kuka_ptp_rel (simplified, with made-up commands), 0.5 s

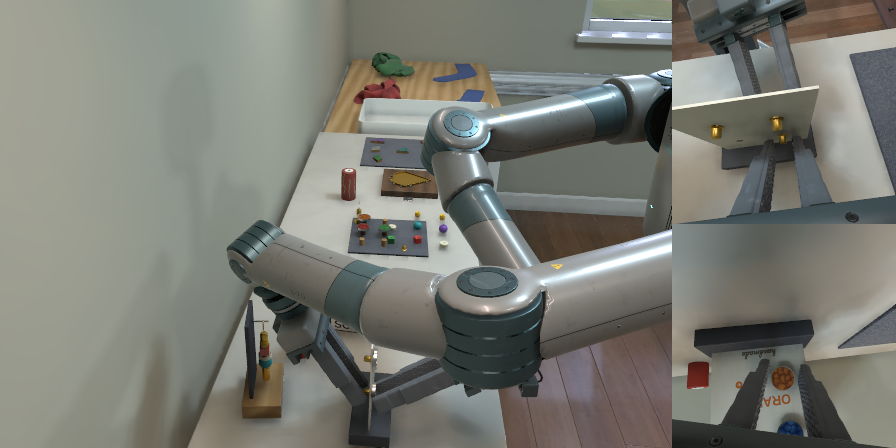R joints 88 -19 -119 100 -151 95 -38, 563 235 62, 86 13 -49, 0 97 26, 37. L joints 85 30 -94 70 109 -106 42, 602 234 70, -52 0 -86, 0 100 0, 22. Torso joints 702. Base. Camera 557 960 722, 9 -88 -46, -99 -11 1

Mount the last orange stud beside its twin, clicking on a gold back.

R: PTP_REL {A1 -0.12, A2 -0.48, A3 0.12, A4 1.80, A5 0.25, A6 2.06, A7 0.99}
R: GRIP(36.3)
L: PTP_REL {A1 0.60, A2 -1.40, A3 -0.63, A4 -3.28, A5 0.18, A6 -0.54, A7 -1.92}
